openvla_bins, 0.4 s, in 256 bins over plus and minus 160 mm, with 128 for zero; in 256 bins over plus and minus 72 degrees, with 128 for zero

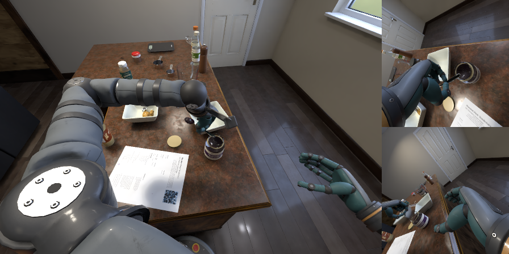R 334 126 447, -85 -18 50, 48 -67 57, 83, tips 15 -2 124, 21 96 125, 4 96 125, -12 97 122, -28 97 106. L 44 11 545, -19 66 73, -61 50 -62, 0, tips 18 -37 106, 19 -53 108, 6 -44 68, -10 -41 61, -22 -40 55. Camera 1470, 0 -65 -76

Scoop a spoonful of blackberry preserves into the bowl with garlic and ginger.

128 128 128 128 128 128 220 128 128 128 128 128 128 128 128 128 128 128 128 128 128 128 108 104 147 129 109 105 0 128 128 128 128 128 128 128 128 128 128 128 128 128 128 128
